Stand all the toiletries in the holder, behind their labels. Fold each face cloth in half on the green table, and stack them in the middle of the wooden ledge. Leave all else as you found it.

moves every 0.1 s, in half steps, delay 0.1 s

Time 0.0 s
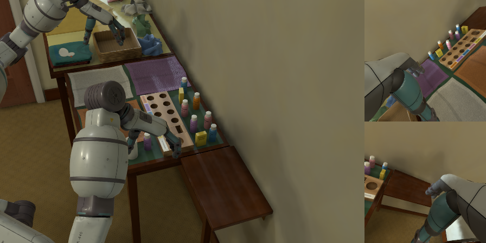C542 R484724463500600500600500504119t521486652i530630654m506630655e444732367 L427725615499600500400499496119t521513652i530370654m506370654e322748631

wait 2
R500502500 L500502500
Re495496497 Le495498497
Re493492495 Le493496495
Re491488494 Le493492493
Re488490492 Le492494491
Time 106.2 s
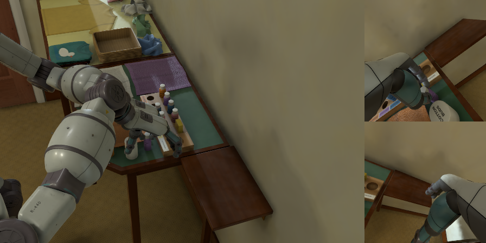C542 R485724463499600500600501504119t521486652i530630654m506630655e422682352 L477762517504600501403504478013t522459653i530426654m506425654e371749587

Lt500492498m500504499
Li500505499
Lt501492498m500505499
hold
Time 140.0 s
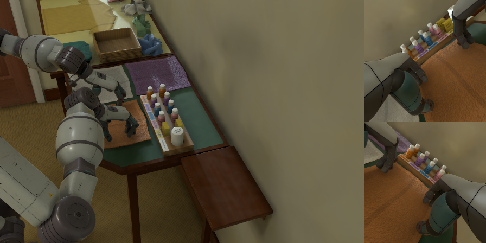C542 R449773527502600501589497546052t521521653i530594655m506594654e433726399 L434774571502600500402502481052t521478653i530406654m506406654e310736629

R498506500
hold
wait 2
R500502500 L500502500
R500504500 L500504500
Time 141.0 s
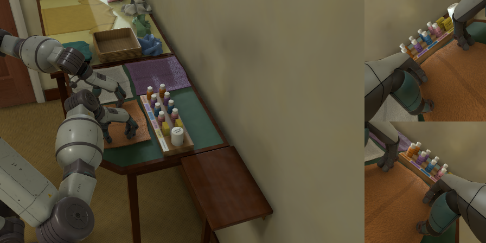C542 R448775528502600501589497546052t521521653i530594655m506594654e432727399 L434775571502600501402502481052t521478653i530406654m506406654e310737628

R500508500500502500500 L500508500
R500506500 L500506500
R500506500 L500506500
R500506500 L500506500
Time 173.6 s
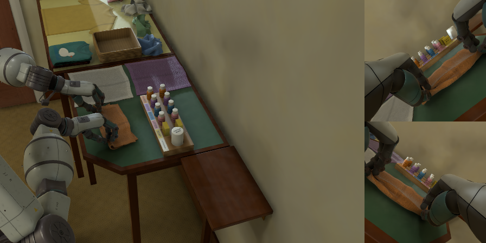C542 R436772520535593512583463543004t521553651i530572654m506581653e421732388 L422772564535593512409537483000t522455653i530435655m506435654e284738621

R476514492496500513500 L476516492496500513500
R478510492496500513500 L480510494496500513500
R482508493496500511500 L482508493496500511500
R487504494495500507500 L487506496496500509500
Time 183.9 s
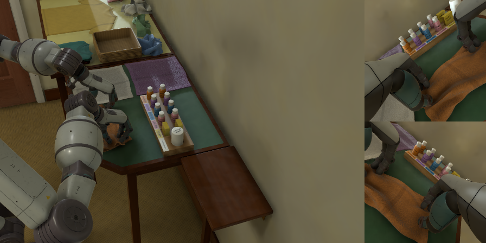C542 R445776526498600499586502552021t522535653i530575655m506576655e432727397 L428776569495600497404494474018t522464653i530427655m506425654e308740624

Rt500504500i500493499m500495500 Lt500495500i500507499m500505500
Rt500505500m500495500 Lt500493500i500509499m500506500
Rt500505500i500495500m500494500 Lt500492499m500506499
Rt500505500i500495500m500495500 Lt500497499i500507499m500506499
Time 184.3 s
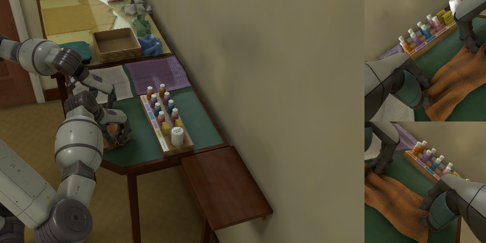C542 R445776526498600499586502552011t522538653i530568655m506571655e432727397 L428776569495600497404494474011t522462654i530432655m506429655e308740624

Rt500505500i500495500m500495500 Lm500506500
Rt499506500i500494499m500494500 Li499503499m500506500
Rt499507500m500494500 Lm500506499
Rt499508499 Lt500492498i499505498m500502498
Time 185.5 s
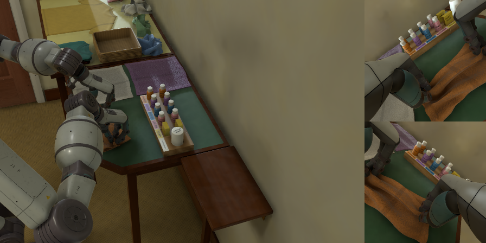C542 R445775526498600499586502551000t522542654i531562655m505560654e432727397 L428776569495600497404494474001t522458654i530437655m506438654e308740624

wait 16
L500500500
R500500500
R500496500 L500496500
R500492500 L498494500
R502488502 L498488500
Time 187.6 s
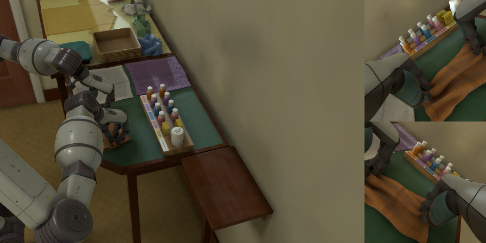C542 R445775526498600499586502552000t522542654i531562655m505560654e432727397 L428775569495600497404494474001t522458654i530437655m506438654e309740624

R502486502 L498488500
R502486502 L500486500
R500488502 L498486500
R500486502 L498484498
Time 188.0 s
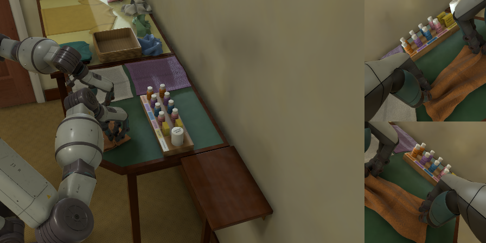C542 R446773526498600499586502551000t522542654i531562655m505560654e433726397 L428773569495600498404494474000t522458654i530437655m506438654e309740625

R500486502 L498486498
R500488502 L500488498
R500490502 L500490500
R500492500 L500492500
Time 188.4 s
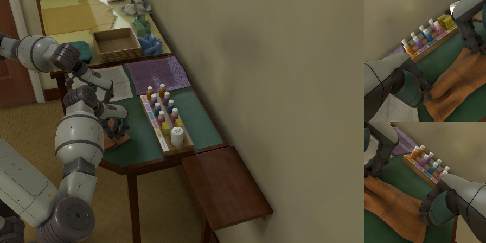C542 R446770527498600499586502551000t522542654i531562655m505560654e433726398 L427770569495600497404494474000t522458654i530437655m506438654e310740625

R500494500
L500498500
hold
hold
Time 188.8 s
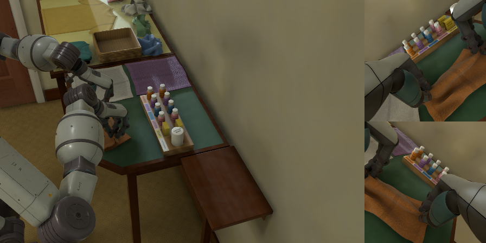C542 R446769527498600499586502551000t522542654i531562655m505560654e434725398 L427769569495600497404494474000t522458654i530437655m506438654e310739625

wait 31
R502500502 L502500502502500498500
R502502502500498500500 L507500503
R503504504500496500500 L509502502e505496505
R503506504500494500500 L513502502502500498500
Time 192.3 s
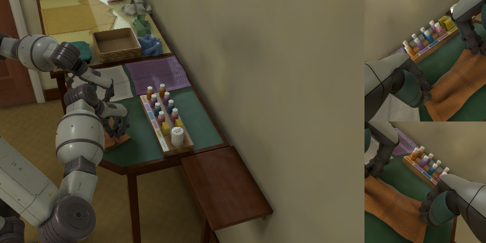C542 R446769527498600499585502552000t522542654i531562655m505560654e434725398 L428769569496600498404496474000t522458654i530437655m506438654e310739625

R503506506500494500500 L513502504
R501506504500494500500 L515502501501502496500
R501506504 L515504503501502496500
R503508504500496500500 L513506502503500493500
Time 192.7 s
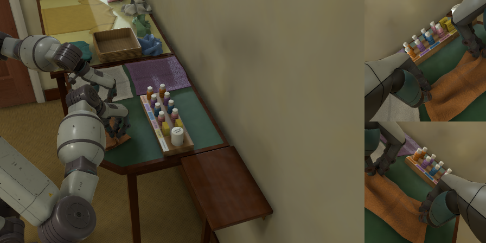C542 R446770528498600499583502556000t522542654i531562655m505560654e434725398 L431770570498600499403498475000t522458653i530437655m506438654e312739625

R503510504 L513508502503500493500
R500510502 L511510502
R498508502 L509512502501500496500
R500506502 L504512501501500496500
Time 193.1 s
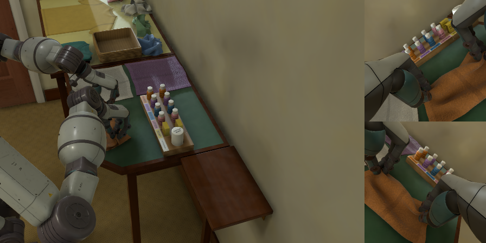C542 R447772529498600499582502557000t522542654i531562655m505560654e434725398 L434771570502600501403502474000t522458653i530437655m506438654e311740624

R500506502500498500500 L502512500501500496500
L502508502i499515494
R500504500 L500506500502500498500
L500502500
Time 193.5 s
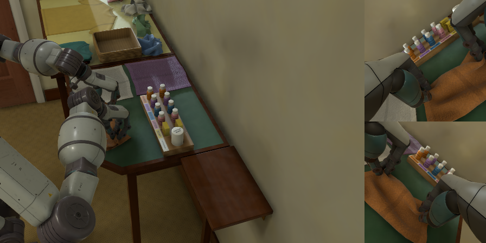C542 R447773529498600499582502557000t522542654i531562655m505560654e434726398 L434773570504600502403504474000t522458654i531437655m506438654e310741624

hold
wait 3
R502498500 L498498500
L496494499500498500500
R500496500 L492492500
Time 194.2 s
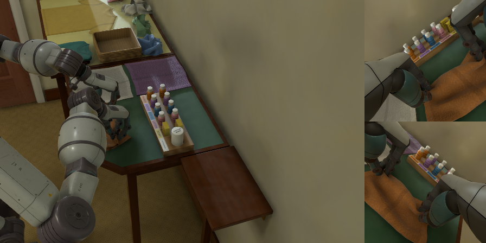C542 R447773529498600499582502557000t522542654i531562655m505560654e433726398 L434773570504600502403504474000t522458654i531437655m506438654e310741624

R500496500e506494499 L490492500498496502500
R500496500502500500500 L488494500498496502500
L487496498498496502500
R500504500 L485500497500496502500
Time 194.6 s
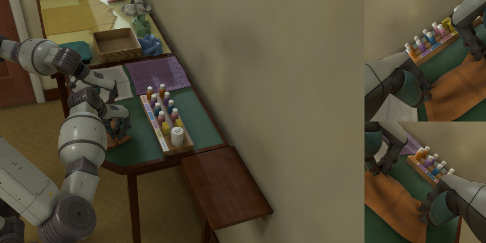C542 R447772529498600500582502557000t522542654i531562655m505560654e434725398 L432772570503600501404503472000t522458654i531437655m506438654e309741624

R500504500 L485500497500496502500
R500506500 L485500495500496502500
R500504500 L485502497498496502500
R500504500 L485506497498496502500
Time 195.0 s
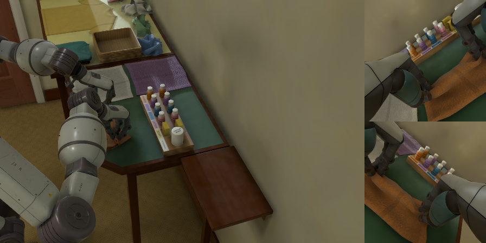C542 R447773529498600500582502557000t522542654i531562655m505560654e434725398 L429772570502600501405502469000t522458654i531437655m506438654e308741623

R500504500 L487508498
R500504500 L489508498
R500504500 L491510498498500502500
R500504500 L493510497
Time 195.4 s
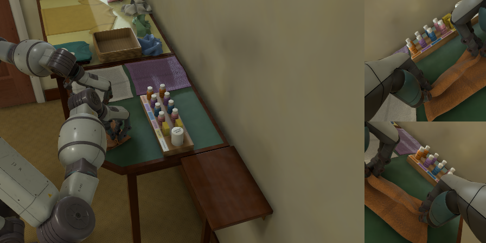C542 R447774529498600500582502557000t522542654i531562655m505560654e434725397 L427773569501600500405501468000t522458654i531437655m506438654e306741623

R500504500 L496508499
L496506499
hold
hold
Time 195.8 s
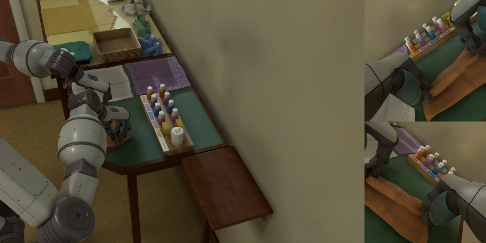C542 R447774529498600500582501557000t522542654i531562655m505560654e433725397 L426774569500600500405500468000t522458654i531437655m506438654e305741623

L498504500
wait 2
Rt501520493i498490496m501498498 Lt501483495i498511496m500502499
Rt500506497i499508502m500511501 Lt500496498i499496500m500490501
R500502500t499489499i499522501m500520501 Lt500511499i499479500m500476502
Rt499483499i499526501m500524501 Lt500516500i500474500m500478501
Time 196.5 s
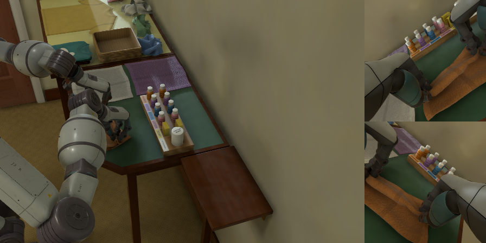C542 R447774529498600500582501557002t521542654i530564655m506565654e433726397 L426774569500600500405500468003t521458653i530436655m506434654e305741623

Rt500480500i499524499m500517500 Lt500518500i500473497m500483499
Rt500490500i500513498m500513500 Lt499513500m500490499
Lt500504500i500495499m500494500
Rm500504500 Li500501501m500497501
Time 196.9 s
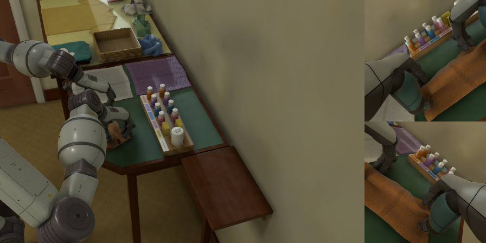C542 R447775529498600500582501557042t521525653i530590655m506586654e433726397 L425774569500600500405500468044t521475653i530409654m506413654e304741623

Lt500498500
hold
R502500502
L502500502
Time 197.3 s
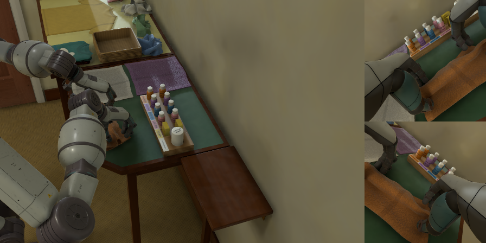C542 R447775529498600500582501557045t521525653i530591654m506590654e433726397 L425774569500600500405500468045t521475653i530409655m506409655e304741623

R505502503 L505500503
R505502503 L507500503
R505502505 L506500501
R505500505 L506500501
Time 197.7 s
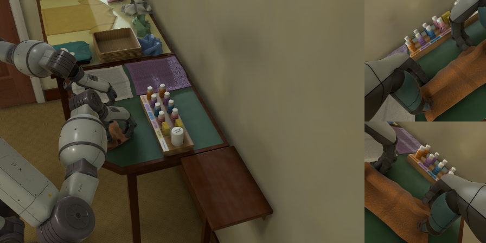C542 R448775529498600500582502557045t521525653i530591654m506590654e433726398 L426774569500600500405500468045t521475653i530410655m506409655e305742623

R505502503 L507500503
R505500503 L507500503
R505500503 L507500503
R505500503 L506500501
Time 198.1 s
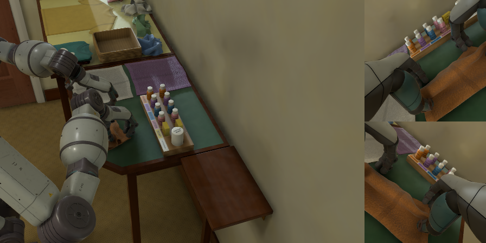C542 R449775530498600500582502557045t521525653i530591654m506590654e434726399 L428774570500600500405500468045t521475653i530410655m506409655e306742622

R505500503 L504500501
R505500503 L504500501
R505500503 L505500503
R505502503 L507498503e509496504
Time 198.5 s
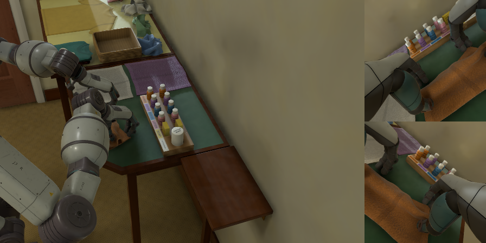C542 R450775531498600500582501557045t521525653i530591654m506590654e434726399 L428774570500600500405500468045t521475653i530410655m506409655e307742622

R505500503
L502500502
L500500500
R500496498 L500496500
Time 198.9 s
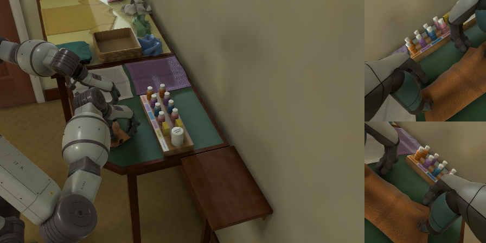C542 R450775531498600500582502557045t521525653i530591654m506590654e434726400 L429774570500600500405500468045t521475653i530410655m506409655e308741623

R500492498 L500490500
R500486500 L500486500
R500484500 L500484500
R500482500 L500482500
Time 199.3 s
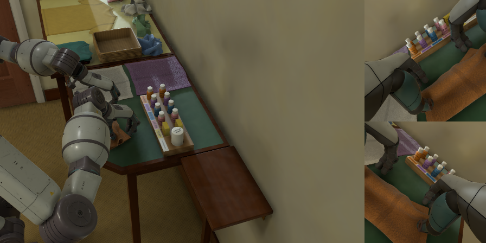C542 R450773531498600500582501557045t521525653i530591654m506590654e435725400 L429773570500600500405500468045t521475653i530410655m506409655e308741623

R500482500e511490502 L500482500
R498486500e509490502 L502486500
R500490500 L500492500
L500496500
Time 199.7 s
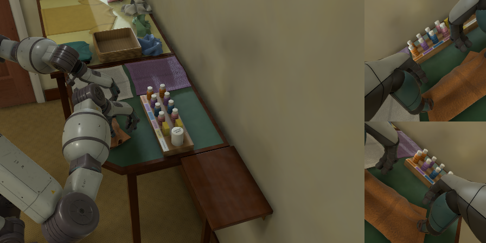C542 R450770531498600500582501557045t521525653i530591654m506590654e436724400 L429769570500600500405500468045t521475653i530410655m506409655e309741624

hold
hold
R498498498500500498500 L498498498
R495496497 L495496497502500498500
R488494492501502496500 L491494494
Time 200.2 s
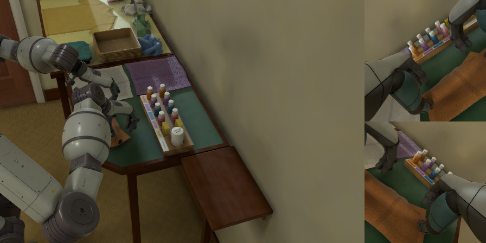C542 R450769531499600500582501557045t521525653i530591654m506590654e436724400 L429769570500600500405500468045t521475653i530410655m506409655e309741624

R484492489503502493500 L486492490503502495500
R477490484504502491500 L479492488503502493500
R472488481504502491500 L475492486504502491500
R468492480504502491500 L471494485504502491500
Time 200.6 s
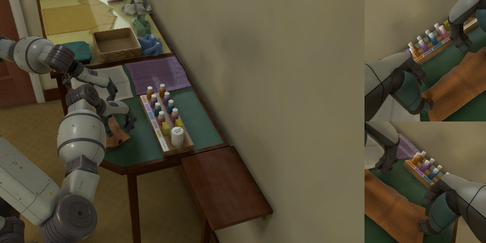C542 R448768529503600501583497556045t521525653i530591654m506590654e434724398 L427767569503600502405504468045t521475653i530410655m506409655e307741624

R468496480502502491500 L468496484505502493500
R468500480502500491500e484504479 L468500484505500493500
R466502480502500491500e484504479 L470504483505500493500
R468504480504500491500e482506479 L471504485503500493500
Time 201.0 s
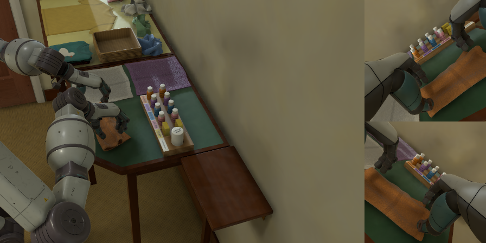C542 R441767525510599504583489555045t521525653i530591654m506590654e430726392 L420766565510599505405511469045t521475653i530410655m506409655e298740623

R468506482503500493500e480510479 L473504485503502493500e470492502
R472506483503500495500e482508483 L475504488503502493500e474492501
R477502488501500496500e486506489 L480502492503500495500e478494500
R484506491e488506492 L484506493502500498500
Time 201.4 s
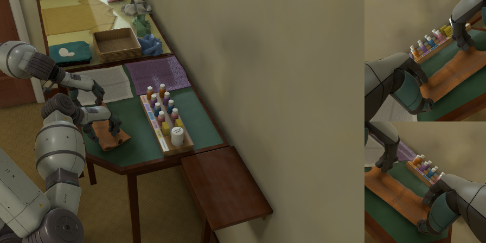C542 R435767521515599507582484555045t521525653i530591654m506590654e426727388 L415767563515599507406516470045t521475653i530410655m506410655e293739623

R491500496502500498500e493502495 L493502495
R495502497 L497502496
hold
hold
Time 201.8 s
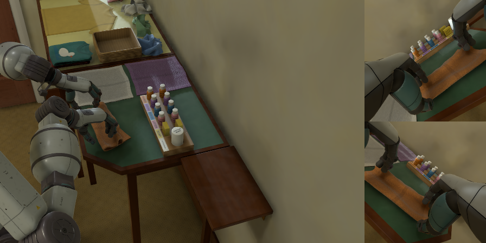C542 R433768520516598507582483555045t521525653i530591654m506590654e425728387 L414768562515599507406517471045t521475653i530410655m506410655e292739623

hold
Rt500502500i500499500m500498500 L500502502t500499500i500502500m500502500
R500504500t500506500i500496500m500495500 L500504502t500496500i500505500m500505500
R500508502 L500508500m500505500
R500510502t500505500i500496500m500495500 L500510500t500496500i500505500m500505500
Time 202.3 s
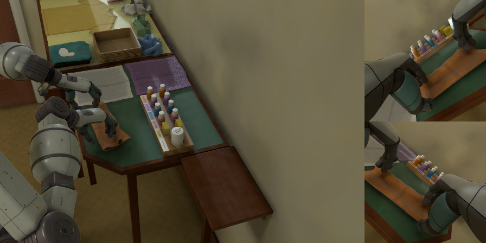C542 R433768520516598507582483555039t521529653i530588654m506587654e425728387 L414768562515599507406517471040t522473653i530413655m506413655e292739623

R502514502498502502500t500504500i500496500m500496500 L500514500t500497500i500504500m500504500
R502516500i500496500 L502518502t500497500
R502520500t500500499i500501500m500499500 L502520502498500502500t500497500
R500518500t500505499i500498500m500498500 L502520502t500499500
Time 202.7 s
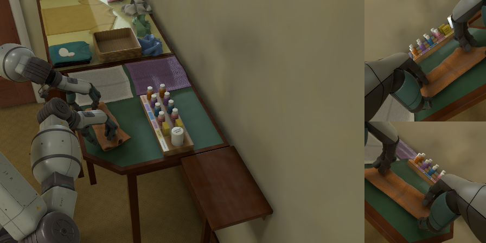C542 R433771520515599507583484554030t522533653i530584654m506583654e424729388 L414771562515599507406517471032t522469653i529417655m506417655e291739622

R500520500t500501500i500499500m500499500 L500518502t500495499i500505499m500503499
R500518500t500501500i500499500 L500518500t500498500i500501500m500501500
R500516500t500506499i500496499m500498499 L500516500t500497500i500502500m500501500
R500512500t500499500i500499500m500501500 L500514500t500500501i500498501m500499501
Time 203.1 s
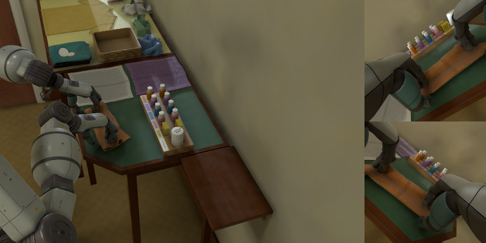C542 R433775520515599506583484554027t522535653i530583654m506581654e423730387 L414775562514599507406516471026t522466653i529420654m506419654e290740621

R500508500 L500510500m500499500
R500506500e504496501 L500506500
Rt500498501 Lt499501500
hold
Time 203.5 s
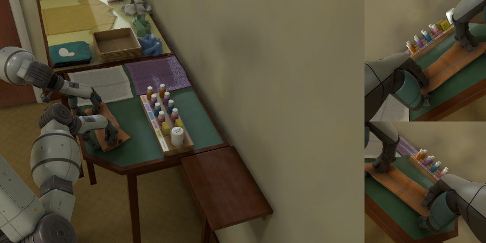C542 R433776520515599507583484554027t522535653i530582654m506582654e423730387 L414776562514599507406516470026t522465653i529419655m506418654e290740621

Lt499502500
Rt500498500 Lt500503500
hold
L500506500502500498500i501499500
R502502500502500498500t500497501 L500506500503500495500i501499499
R500502500501500496500 L498506500503500493500t499503501
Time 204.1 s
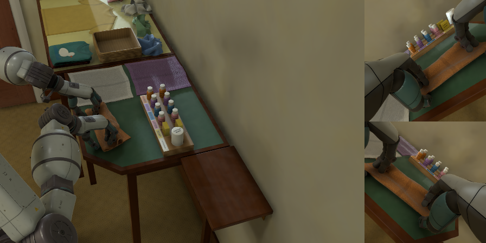C542 R433776520515599507582484554027t521534653i530582654m506582654e423730387 L414776562515599507406517470027t522466652i530418655m506418654e289740621

R500504500503500495500 L498506500504500491500i500499500
R500504500503500495500 L498508500506500489500
R500506500501500496500 L498510500506500491500t499503501e485498497
R500506500501500496500 L500510500503500493500i500501500
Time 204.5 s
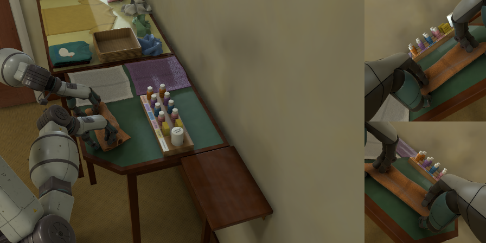C542 R433776520518598509582481554027t521534653i530582654m506582654e422730387 L414775562521597510407523471028t521466653i530417655m506418654e287740620

hold
Lt500504502
Rt500497500
hold
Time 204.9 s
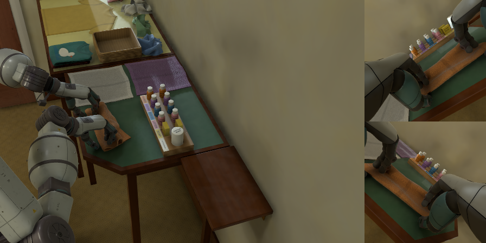C542 R433776520519598509582479554027t521535653i530582654m506582654e422730386 L414775562522597510407524471027t521465653i530418655m506418654e286739621

Rt500500501m500498500 Lt501500500i500502500m500502500
R504506501502500498500t500503500i500496500m500495500 L503514504504500497500t501495500i500505500m500505500
R507506503503500495500t500504500 L505514505503500495500t501494499
R507508503503500493500t500506500i500496500m500495500 L509512504503500493500i500505500m500505500
R509508504502500491500i500496500m500495500 L513512506503500493500t500493499i500505500m500505500
